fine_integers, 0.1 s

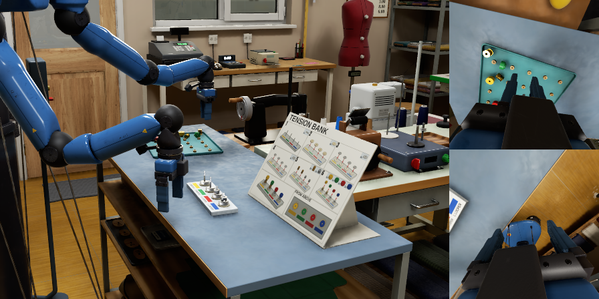R 556 -139 102, 0 0 -100, 0 -100 0, 94. L 363 765 117, 0 0 -100, 66 -75 0, 29. Base. Camera 1058 -1392 652, -26 92 -29, 96 27 1
55552,-13930,10223,31414,-2,-9,9400,36334,76546,11651,-29407,-11002,-90,2928,0,0,0

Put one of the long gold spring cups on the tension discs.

55545,-13925,10228,31412,-8,-3,9400,36345,76519,11631,-29407,-11006,-87,2928,-168,169,-9
